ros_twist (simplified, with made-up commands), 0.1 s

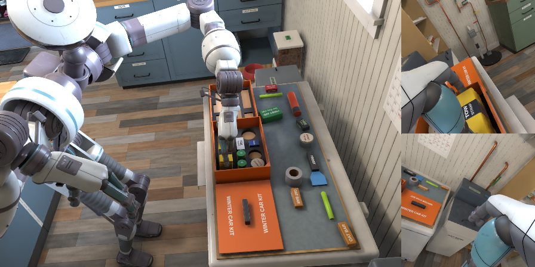R 426 -503 418, 0 -1 -100, 100 0 0, 119, tips 21 -14 152, 30 130 154, 6 130 155. L 615 -42 104, -6 -11 -99, -22 97 -10, 71, tips 22 4 154, 22 -119 155, 8 -55 78. Base. Camera 801 -865 1018, -22 69 -69, 97 19 -13

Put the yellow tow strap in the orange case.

right_twist: {linear: {x: 0.000, y: 0.000, z: 0.000}, angular: {x: 0.00, y: 0.00, z: 0.00}}
right_gripper: {position: 0.119}
right_thumb: {thumb_x: 0.000, thumb_y: 0.000, thumb_z: 0.000}
right_index: {index_x: 0.000, index_y: 0.000, index_z: 0.000}
right_middle: {middle_x: 0.000, middle_y: 0.000, middle_z: 0.000}
left_twist: {linear: {x: -0.002, y: -0.002, z: -0.039}, angular: {x: 0.00, y: 0.00, z: 0.00}}
left_gripper: {position: 0.056}
left_thumb: {thumb_x: 0.000, thumb_y: 0.000, thumb_z: 0.000}
left_index: {index_x: 0.000, index_y: 0.000, index_z: 0.000}
left_middle: {middle_x: 0.000, middle_y: 0.000, middle_z: 0.000}
cmd_vel: {linear: {x: 0.000, y: 0.000}, angular: {z: 0.00}}
